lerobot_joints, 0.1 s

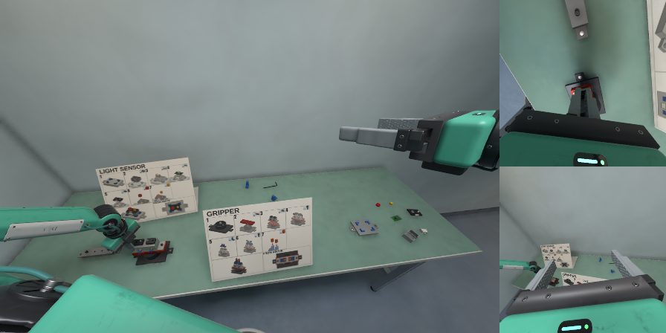R joints 70 38 -21 142 -108 86 45, 436 -102 1507, 64 70 -32, 71 -69 -11, 110. L joints 20 95 -67 109 -103 44 108, 319 579 936, 1 0 -100, 100 -6 1, 9. Torso joints 835. Base. Head 15 40. Camera 136 24 1636, 74 20 -64, 26 -96 0
{"right_j1.pos": 69.6, "right_j2.pos": 37.7, "right_j3.pos": -20.7, "right_j4.pos": 141.7, "right_j5.pos": -107.5, "right_j6.pos": 85.8, "right_j7.pos": 45.4, "right_grip.pos": 100, "left_j1.pos": 19.9, "left_j2.pos": 95.2, "left_j3.pos": -67.1, "left_j4.pos": 109.2, "left_j5.pos": -103.4, "left_j6.pos": 43.6, "left_j7.pos": 107.8, "left_grip.pos": 8, "t1.pos": 834.8, "forward.pos": 0.0, "left.pos": 0.0, "turn_left.pos": 0.0, "pan.pos": 15.3, "tilt.pos": 39.5}

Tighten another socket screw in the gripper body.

{"right_j1.pos": 69.6, "right_j2.pos": 37.7, "right_j3.pos": -20.7, "right_j4.pos": 141.7, "right_j5.pos": -107.5, "right_j6.pos": 85.8, "right_j7.pos": 45.4, "right_grip.pos": 100, "left_j1.pos": 19.8, "left_j2.pos": 95.5, "left_j3.pos": -67.5, "left_j4.pos": 109.5, "left_j5.pos": -103.7, "left_j6.pos": 43.3, "left_j7.pos": 132.6, "left_grip.pos": 21, "t1.pos": 834.8, "forward.pos": 0.0, "left.pos": 0.0, "turn_left.pos": 0.0, "pan.pos": 15.3, "tilt.pos": 39.5}
